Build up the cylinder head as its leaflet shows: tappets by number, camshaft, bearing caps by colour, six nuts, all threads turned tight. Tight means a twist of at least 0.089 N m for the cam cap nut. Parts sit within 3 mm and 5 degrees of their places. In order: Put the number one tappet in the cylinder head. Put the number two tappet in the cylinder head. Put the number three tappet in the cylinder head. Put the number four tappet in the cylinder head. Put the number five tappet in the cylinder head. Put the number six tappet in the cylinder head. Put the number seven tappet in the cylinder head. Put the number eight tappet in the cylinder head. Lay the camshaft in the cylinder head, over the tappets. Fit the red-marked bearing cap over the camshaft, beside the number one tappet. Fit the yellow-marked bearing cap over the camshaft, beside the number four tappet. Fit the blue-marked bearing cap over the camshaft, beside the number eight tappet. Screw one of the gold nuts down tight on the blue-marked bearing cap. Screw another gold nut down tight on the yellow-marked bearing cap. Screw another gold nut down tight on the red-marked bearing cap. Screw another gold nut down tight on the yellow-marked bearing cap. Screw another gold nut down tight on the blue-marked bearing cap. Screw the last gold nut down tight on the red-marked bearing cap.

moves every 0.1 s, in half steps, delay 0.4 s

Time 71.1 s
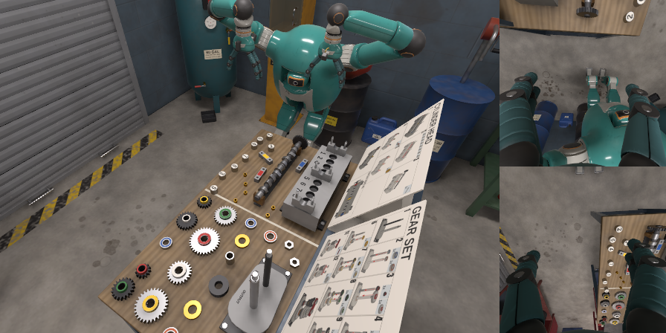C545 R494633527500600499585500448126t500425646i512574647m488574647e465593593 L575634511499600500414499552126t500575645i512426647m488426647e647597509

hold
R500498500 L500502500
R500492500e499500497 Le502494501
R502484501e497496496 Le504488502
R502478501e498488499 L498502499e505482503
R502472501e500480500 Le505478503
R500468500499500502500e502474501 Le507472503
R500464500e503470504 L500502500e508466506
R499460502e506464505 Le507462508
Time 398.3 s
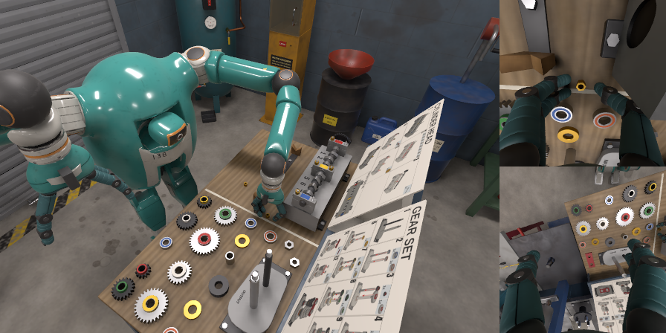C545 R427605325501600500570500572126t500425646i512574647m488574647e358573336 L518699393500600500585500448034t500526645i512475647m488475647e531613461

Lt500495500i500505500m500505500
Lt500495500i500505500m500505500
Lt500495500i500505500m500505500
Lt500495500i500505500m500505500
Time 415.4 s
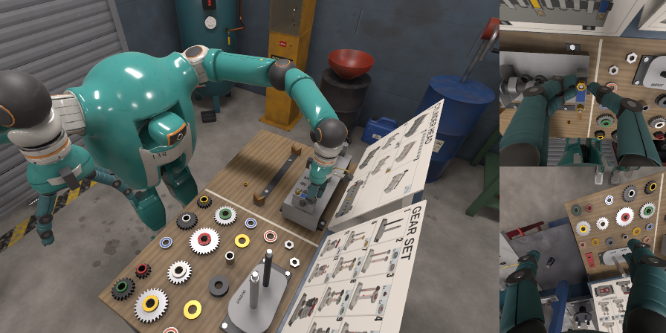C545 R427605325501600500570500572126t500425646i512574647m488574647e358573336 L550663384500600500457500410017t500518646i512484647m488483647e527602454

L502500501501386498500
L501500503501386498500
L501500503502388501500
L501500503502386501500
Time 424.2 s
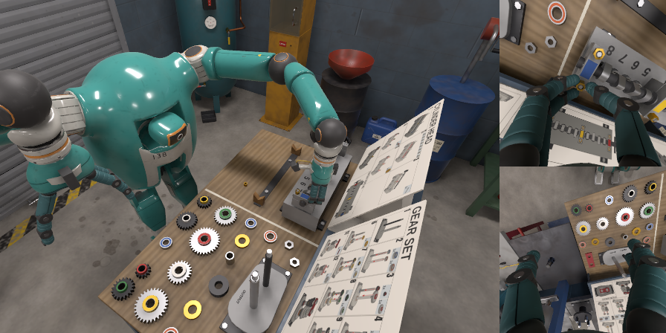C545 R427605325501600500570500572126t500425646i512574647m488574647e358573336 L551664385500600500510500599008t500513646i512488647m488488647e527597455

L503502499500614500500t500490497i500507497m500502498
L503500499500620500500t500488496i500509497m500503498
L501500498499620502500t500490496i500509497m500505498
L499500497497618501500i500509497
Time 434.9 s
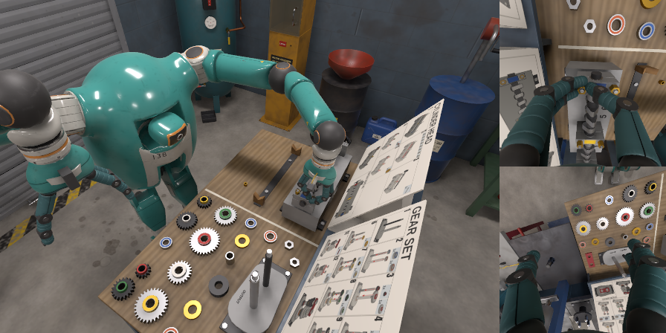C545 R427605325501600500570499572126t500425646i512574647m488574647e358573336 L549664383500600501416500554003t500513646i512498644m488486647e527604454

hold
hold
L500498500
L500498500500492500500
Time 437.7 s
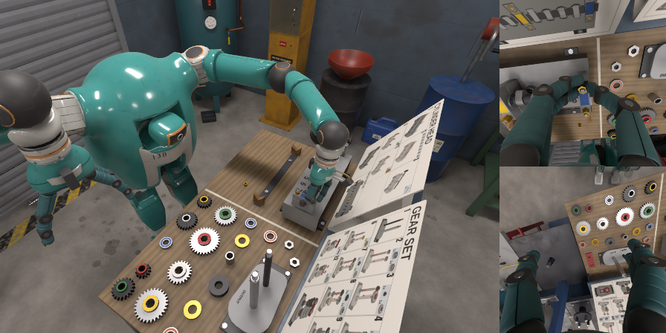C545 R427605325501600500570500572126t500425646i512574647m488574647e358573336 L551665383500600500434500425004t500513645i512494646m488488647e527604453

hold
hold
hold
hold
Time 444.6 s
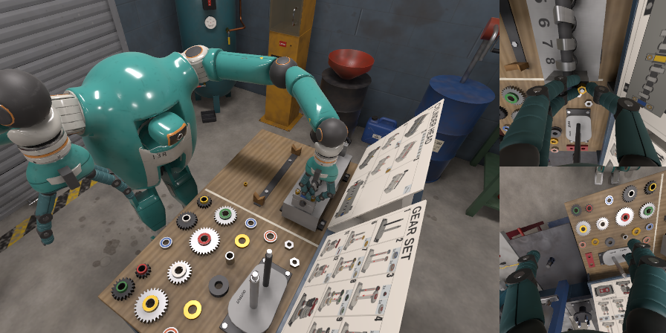C545 R427605325501600500570500572126t500425646i512574647m488574647e358573336 L551664385500600500584500446008t500513645i512489646m488487647e528601456

L501500498500532500500t500494498i500503498m500505499
L502500496500566500500t500491496i500505497m500508497
L504500495500594500500t500492497i500504498m500507498
L503500495500600500500m500507497
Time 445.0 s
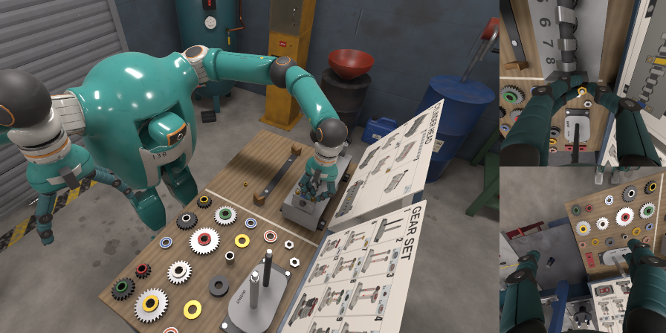C545 R427605325501600500570500572126t500425646i512574647m488574647e358573336 L551665385500600500584500445008t500515645i512493647m488486647e528601456

L500500496498596499500i500502499
L500500496498584499500
L503502499500570500500m500509497
L504500500500542500500t500494498
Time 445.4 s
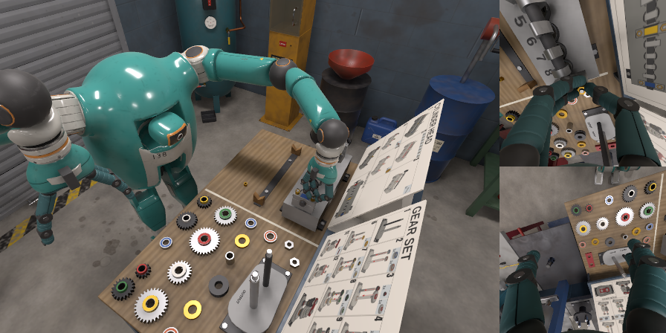C545 R427605325501600500570500572126t500425646i512574647m488574647e358573336 L552665385500600500551500414001t500511644i512497644m488488646e527602455

L506500501
L506500501501502498500
hold
Lt500495498i500501500m500508497
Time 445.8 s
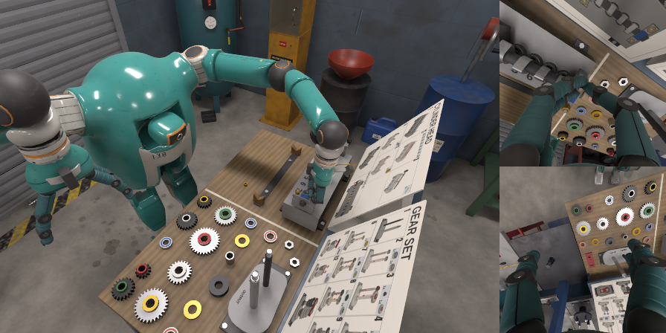C545 R426605325501600500570499572126t500425646i512574647m488574647e357573336 L551665383499600500489500401000t500510644i512499644m488488646e527603454

Lt500498499m500503499
L504500502t500501500i500499500m500499500
Lt500502500i500497500m500498500
Lt500503500i500496500m500497500
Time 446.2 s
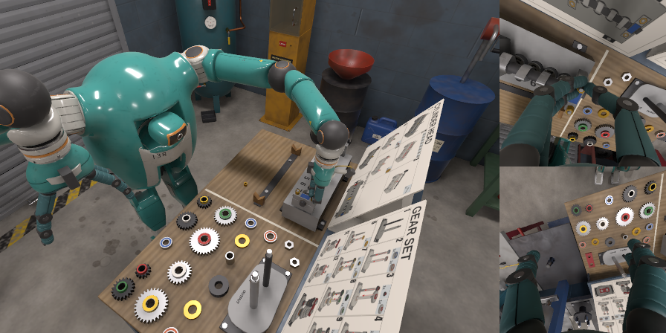C545 R427605325501600500570499572126t500425646i512574647m488574647e358573336 L551664383500600500482500402000t500510644i512499644m488487647e526603453

Lt500504500i500495500m500496500
Lt500503500m500498500
Li500492502
Lt500501501i500492502
L500498500t500501501i500492502
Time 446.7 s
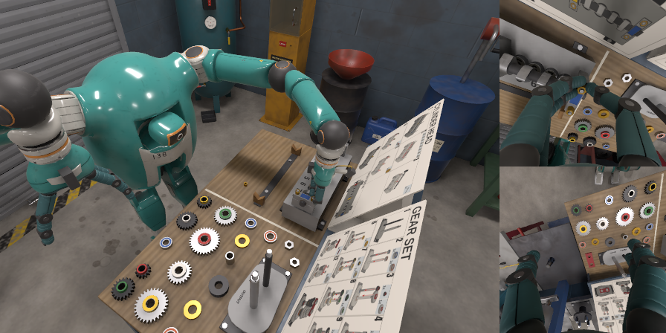C545 R427605325501600500570500572126t500425646i512574647m488574647e358573336 L552665384500600500483500402006t500513644i512496644m488485647e527603453

Lt500501501
L500494500t500501500i500497501
L500494500t500501500i500498501
L500496500
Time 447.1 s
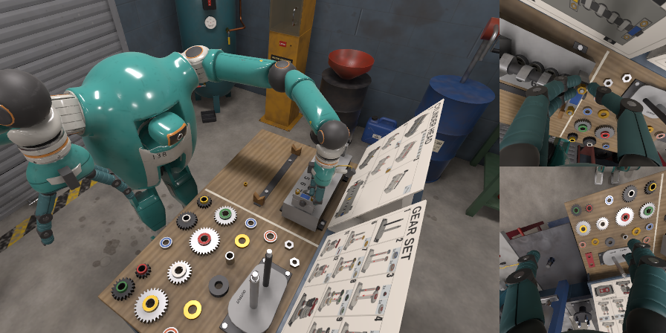C545 R427605325501600500570500572126t500425646i512574647m488574647e358573336 L552664384500600500483500402013t500516645i512488645m488483647e527603454

hold
hold
L500504500500496500500t500496500i500505500m500506500
L498508499500494500500
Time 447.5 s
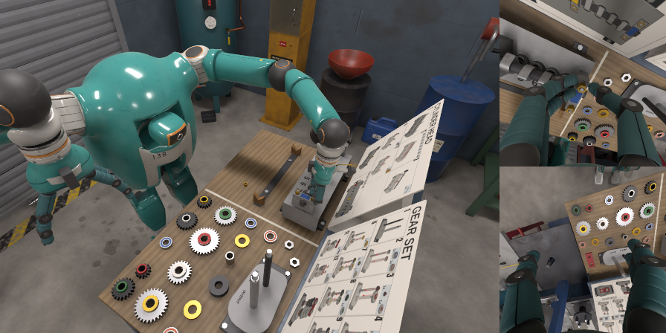C545 R427605325501600500570500572126t500425646i512574647m488574647e358573336 L552663384500600500483500402016t500517645i512484646m488483647e527602454

L497508501500496500500t500496500i500505500m500506500
Lt500496500i500505500m500501499
Lt500496500i500505500
L501500498500504500500t500501500i500505500
Lt500499500i500501500m500502500
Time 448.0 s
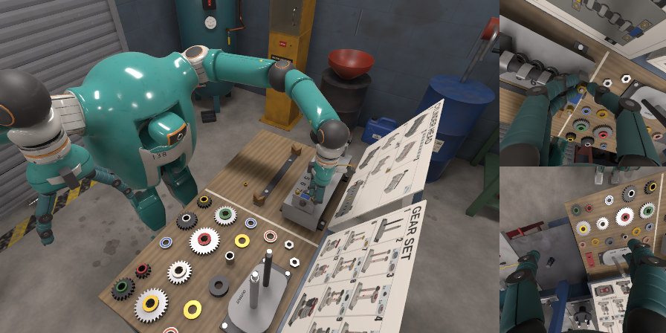C545 R427605325501600500570500572126t500425646i512574647m488574647e358573336 L552664384500600500485500401010t500514645i512488647m488487647e527603454

Lt500493497i500504498m500507498
Lt500487495i500507496m500511496
Lt500493497i500503498m500507497
Lt500493497i500502499m500508497
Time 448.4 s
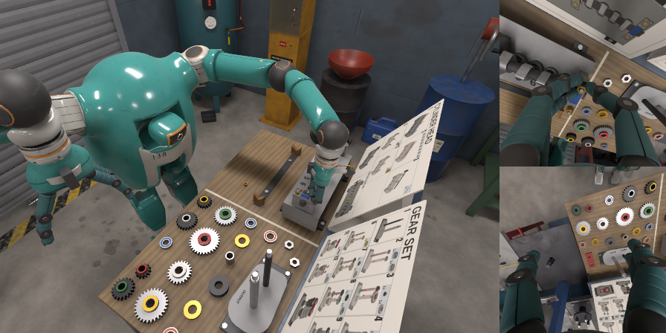C545 R427605325501600500570500572126t500425646i512574647m488574647e358573336 L552665384500600500484500401006t500513646i512493647m488486647e527603454

hold
hold
hold
hold
L500500500499508502500
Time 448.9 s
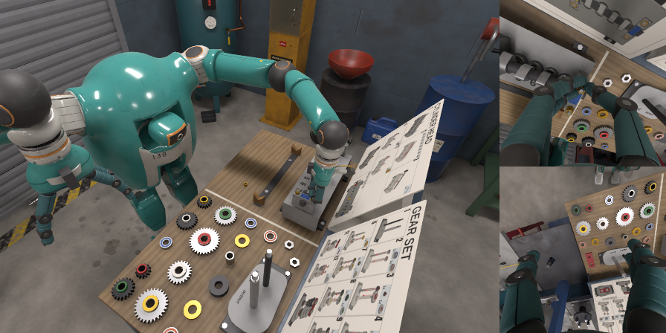C545 R427605325501600500570500572126t500425646i512574647m488574647e358573336 L552665383500600500484500401001t500510645i512498644m488487647e527603454

L498500499499542502500
L499500497498576499500
L497500496498594499500
L495500497500600500500
L495500497500602500500m500509497
L497502496498602499500t500492496i500502499m500511496
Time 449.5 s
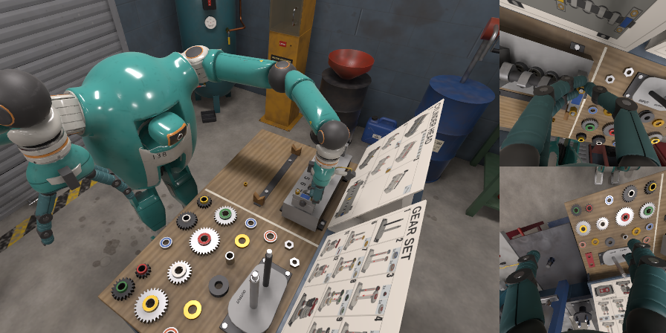C545 R427605325501600500570500572126t500425646i512574647m488574647e358573336 L552665383500600500463500407000t500510645i512498644m488488647e527603453

L500500496498600499500t500490496i500503499m500512495
L497500496500596500500t500489495i500504498m500513494
L496502500499594502500t500487494i500504498m500514494
L496502500497584501500t500486494i500505498m500515494
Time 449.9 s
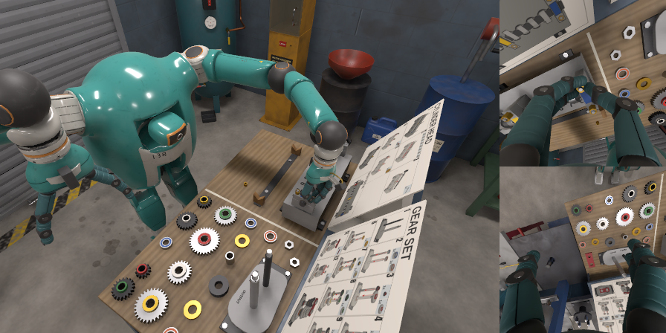C545 R426605325501600500570499572126t500425646i512574647m488574647e358573336 L550664383500600500409500458000t500510645i512498644m488487647e526604453

L497502501498552499500m500515494
Lm500517493
Lt500487493i500505497m500516494
hold
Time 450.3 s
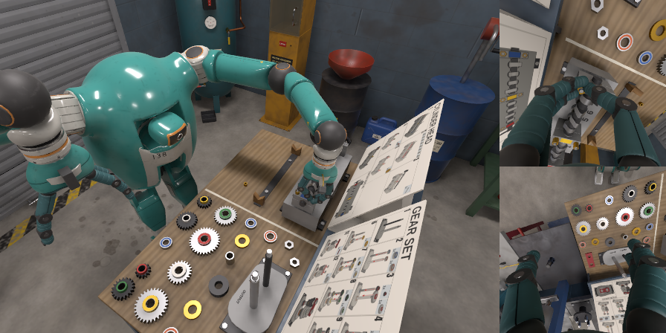C545 R427605325501600500570500572126t500425646i512574647m488574647e358573336 L550664382500600500404500527000t500509644i512500643m488487647e527604453

Li500505498
Lt500493497i500500499m500511496
L501502503t500503500i500491502m500503498
Lt500510502i500485503m500497499
Lt500511502i500486503m500497499
Lt500511502m500497500
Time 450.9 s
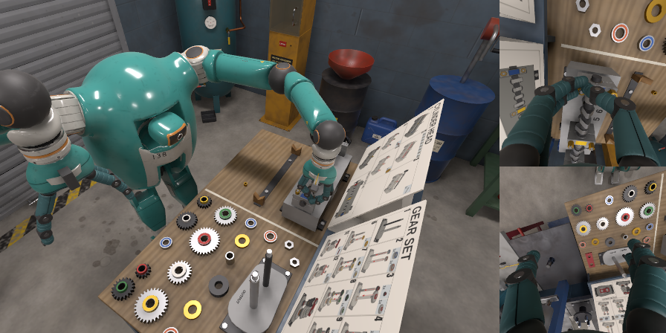C545 R427605325501600500570499572126t500425646i512574647m488574647e358573336 L549664382500600499409500542000t500506643i512500643m488487647e527604454

L501500503500500500500t500505501
L500500500t500501500
Lm500501500
L500498500t500499500m500501500
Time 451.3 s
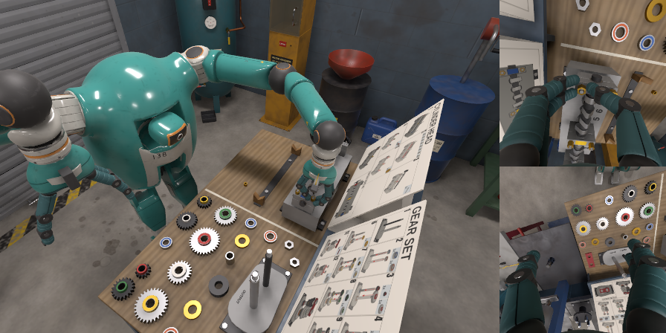C545 R427605325501600500570500572126t500425646i512574647m488574647e358573336 L549664383500600500409500541013t500516645i512486646m488484646e527605454

L500496500
L500494500
L500494500
hold
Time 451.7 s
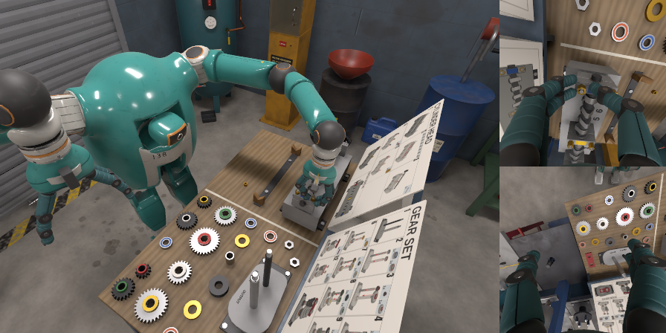C545 R427605325501600500570500572126t500425646i512574647m488574647e358573336 L549664383500600500409500541018t500518645i512484646m488483647e527605454

hold
hold
L499480502t500508500i500491500m500491500
L493460506500496500500
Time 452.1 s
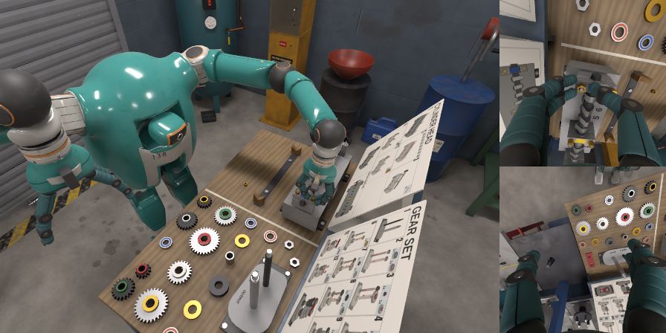C545 R427605325501600500570500572126t500425646i512574647m488574647e358573336 L549663383500600500409500541017t500518645i512484646m488484647e527604454

L476452524500480500500i500493500
L456462543502462501500
L438492562502446501500e525476574
L427524572500438500500
L422540576502436501500
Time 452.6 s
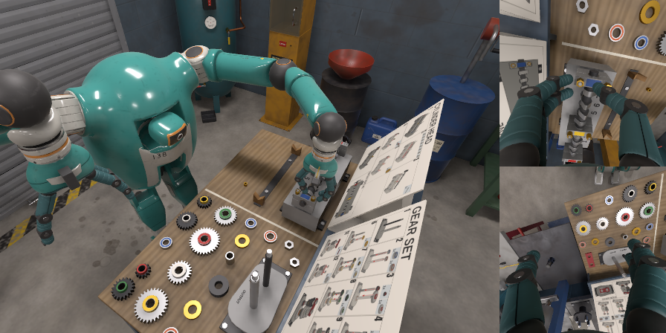C545 R427605325501600500570499572126t500425646i512574647m488574647e358573336 L548658384500600500408500538031t500524646i512477646m488477647e527602455

L423544575502434501500
L424544573502434501500
L425544575502434501500
L425544575500434500500
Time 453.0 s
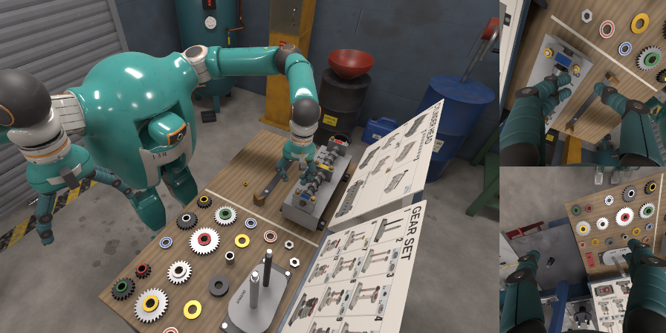C545 R427605325501600500570499572126t500425646i512574647m488574647e357573336 L534658397501600499400501498034t500526646i512475647m488475647e532597470

L424546573499436502500
L428550568499440502500e503508532
L438558562502446501500
L455568545502458501500
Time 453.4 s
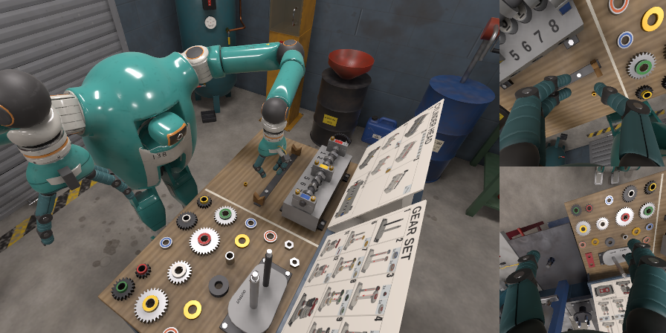C545 R427605325501600500570499572126t500425646i512574647m488574647e357573336 L517667414501600500413501451034t500526646i512475647m488475647e535598483

L471574529500472500500
L485566513500486500500
L494548504
L500526500
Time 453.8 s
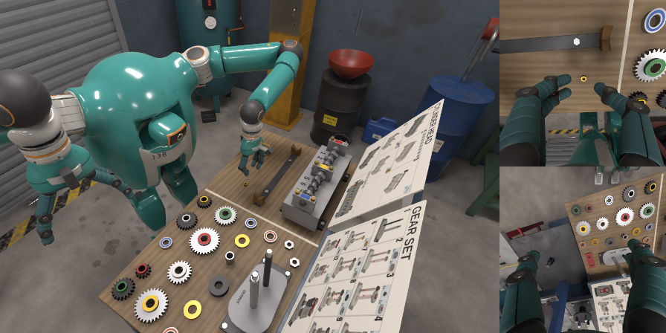C545 R427605325501600500570499572126t500425646i512574647m488574647e358573336 L502679428500600500441500419034t500526646i512475647m488475647e536601491

hold
hold
L500500500
hold
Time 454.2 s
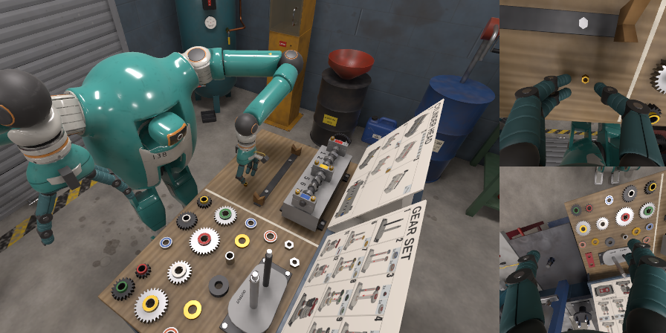C545 R427605325501600500570500572126t500425646i512574647m488574647e358573336 L498691430500600500449500414034t500526646i512475647m488475647e536609490

hold
L496502498
L495506496
L494512495
L494518495499498502500
L497524496
L499526497
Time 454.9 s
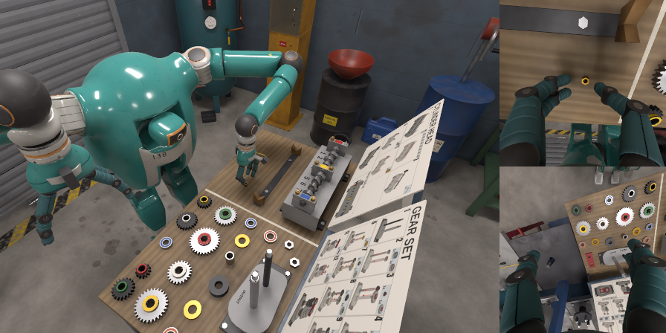C545 R427605325501600500570500572126t500425646i512574647m488574647e358573336 L498692430500600500449500414034t500526646i512475647m488475647e536610490

L498522499
L498514499
L500508500
hold
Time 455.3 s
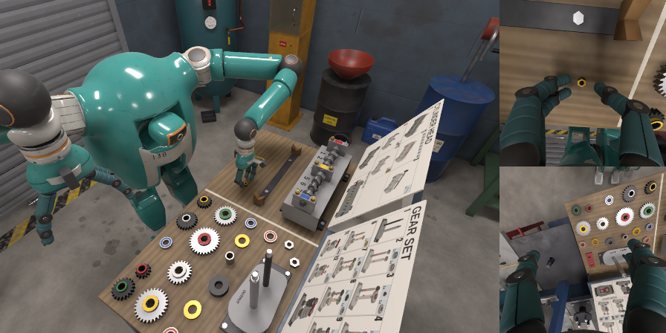C545 R427605325501600500570500572126t500425646i512574647m488574647e358573336 L497696429499600500449500414034t500526646i512475647m488475647e536613488

hold
Lt500501500
Lt500496500i500504500m500504500
Lm500505500
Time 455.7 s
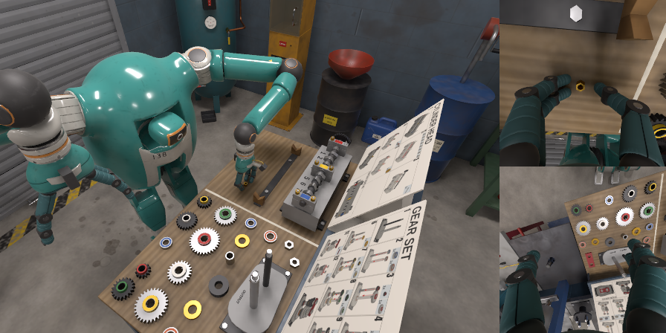C545 R427605325501600500570500572126t500425646i512574647m488574647e358573336 L497699429499600500449500414034t500526645i512475646m488475646e536615487

Lt500495500i500505500
Lt500495500i500504500m500505500
Lt500495500i500504500m500504500
Lt500495500i500504500m500504500
L501504503t500495500i500504500m500504500
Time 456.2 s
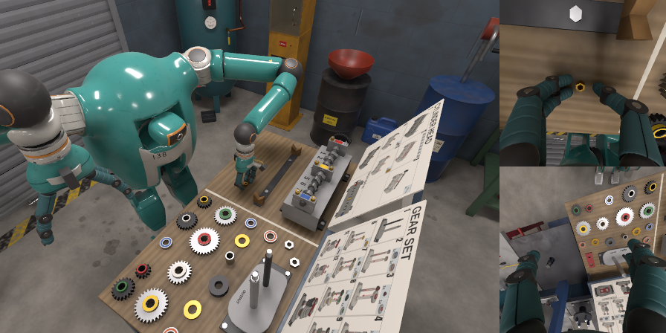C545 R427605325501600500570500572126t500425646i512574647m488574647e358573336 L497699429499600500449499414028t500523645i512478646m488478646e536615487

Lt500495500i500504500m500504500
Lt500495500i500504500m500504500
Lt500495500i500504500m500504500
Lt500495500i500504500m500504500
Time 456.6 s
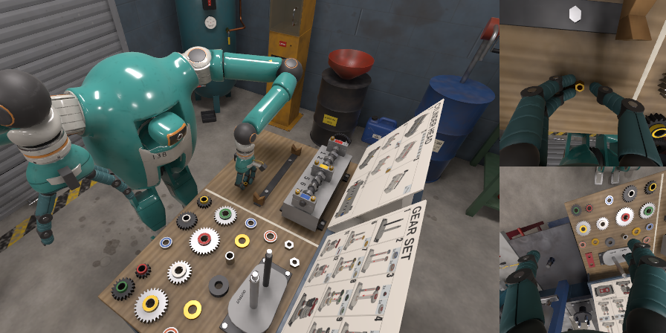C545 R427605325501600500570500572126t500425646i512574647m488574647e358573336 L497699429499600500449499414019t500518645i512482646m488483646e536615487

Lt500495500i500504500m500505500
Lt500495500i500504500m500505500
Lt500501500i500505500m500505500
Lt500501500i500499500m500505500
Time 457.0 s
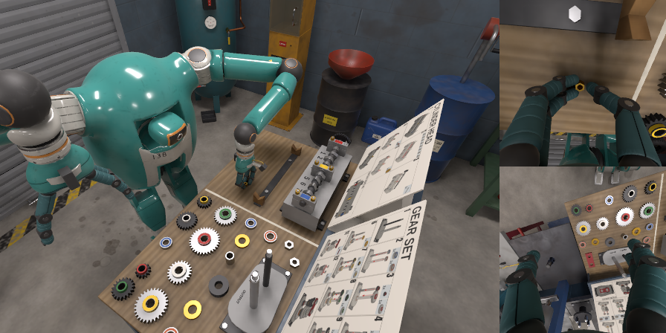C545 R427605325501600500570499572126t500425646i512574647m488574647e358573336 L497699429499600499449499414009t500513645i512487646m488487646e536615487

Lt500497499i500501499m500502499
Lt500492498i500503499m500502499
Lt500490496i500506497m500505497
Lt500491496i500507497m500507497
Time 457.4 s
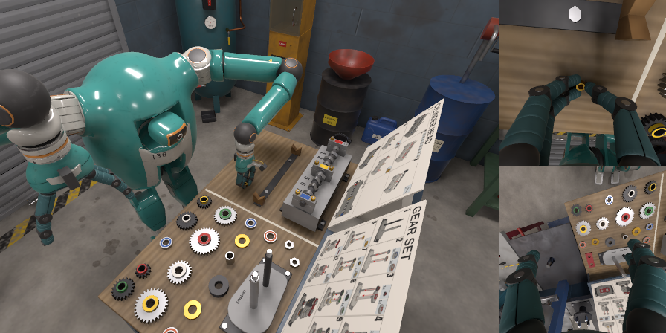C545 R427605325501600500570499572126t500425646i512574647m488574647e358573336 L497699429499600500449499414004t500512646i512490647m488491647e536615487

Lm500508497
hold
Lm500507497
hold
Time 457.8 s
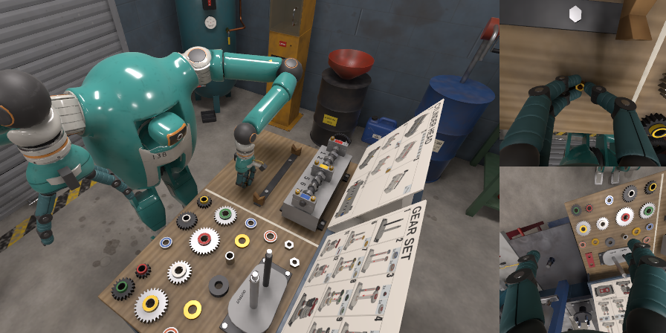C545 R427605325501600500570499572126t500425646i512574647m488574647e358573336 L497699429499600500449499414001t500509645i512490646m488492646e536615487

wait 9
L501500503
L501480503501498498500
L507456503500492500500e500464509
L526434506500470500500
L546426510500446500500
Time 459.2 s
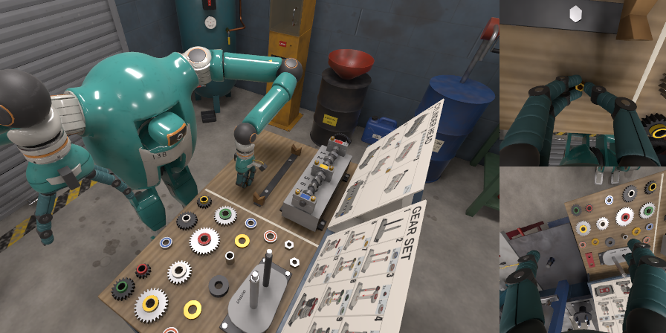C545 R427605325501600500570500572126t500425646i512574647m488574647e358573336 L497699429499600500449499414001t500509645i512490646m488492646e536615487

L566440515500422500500
L580458518502406501500
L586470520502400501500
L586474518500400500500e490476546
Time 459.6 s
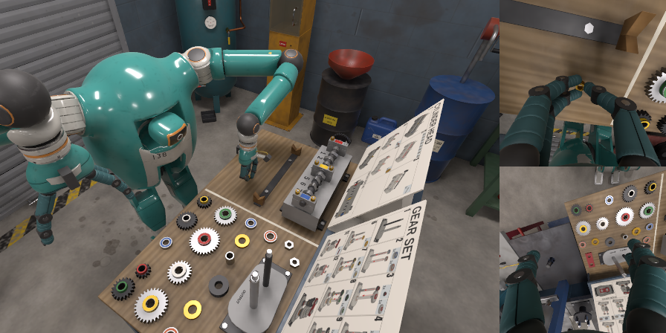C545 R427605325501600500570499572126t500425646i512574647m488574647e358573336 L501688430500600500464500407001t500509645i512490646m488492646e536608491

L586474518500400500500
L586474518501400498500
L586478520503400499500
L586474518500398500500
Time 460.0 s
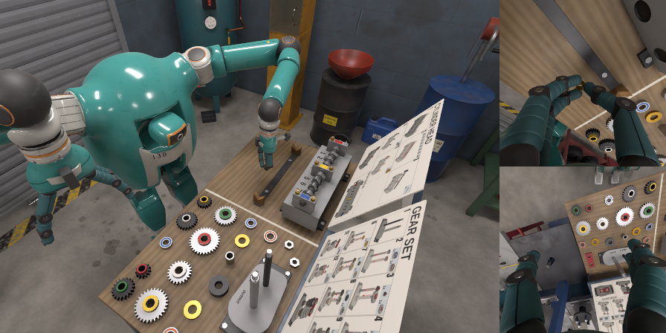C545 R427605325501600500570499572126t500425646i512574647m488574647e358573336 L519679434499600500533500406001t500509645i512490646m488492646e535602503

L586474518500398500500
L584476519501400498500e497488507
L584474519501400498500e498486499
L585474517500400500500
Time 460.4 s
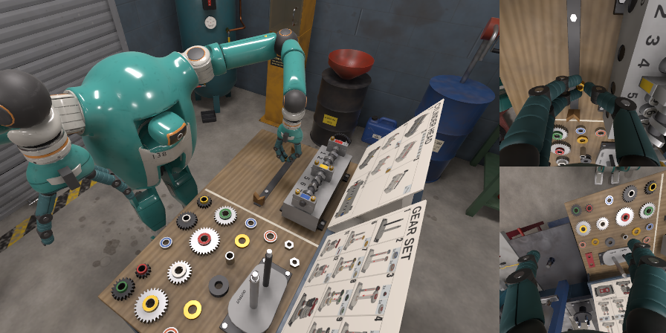C545 R427605325501600500570500572126t500425646i512574647m488574647e357572336 L538673438499600500589501455001t500509645i512490646m488492646e533598510

L586474518500400500500
L585476517501400498500
L585474517503398499500
L585474517500400500500
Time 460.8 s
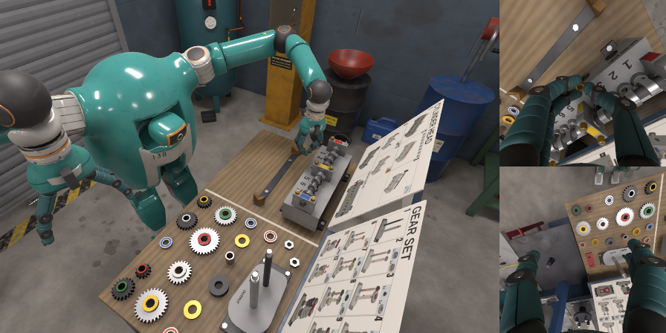C545 R427605325501600500570500572126t500425646i512574647m488574647e358573336 L557668443499600500595501531001t500509645i512490646m488492646e532596512

L583476517500404500500
L578478517503408499500
L560488513503428499500
L540498508501452498500
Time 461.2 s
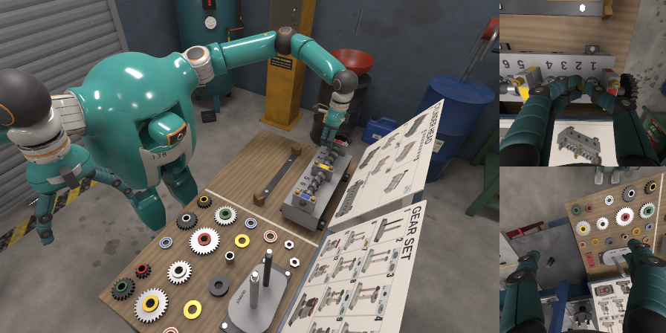C545 R427605325501600500570500572126t500425646i512574647m488574647e357573336 L576662447499600500547500588001t500509645i512490646m488492646e533596509

L520502505501476498500
L506500501
L502500501
L500500500498500499500
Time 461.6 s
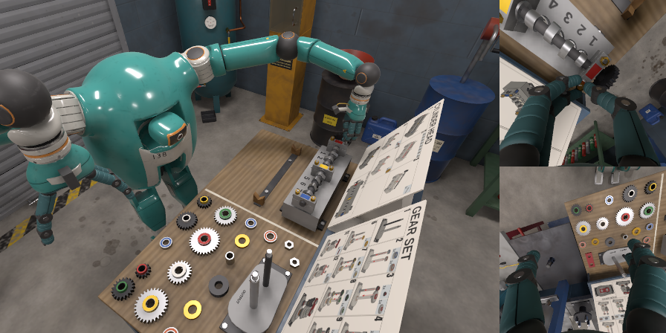C545 R427605325501600500570500572126t500425646i512574647m488574647e358573336 L591658451499600500488500599001t500509645i512490646m488492646e535597500

Lt500493497i500507497
L500500500500500500500
hold
hold
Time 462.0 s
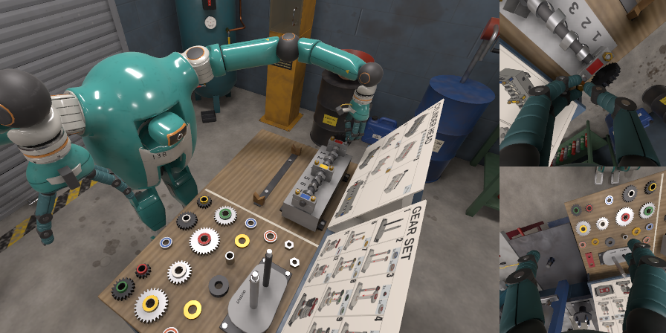C545 R427605325501600500570500572126t500425646i512574647m488574647e358573336 L592659451500600500481500598001t500509645i512490646m488492646e535598498

L496506505499468497500
L491514509497440496500e496490527
L492516507498454499500
L496514503498482499500
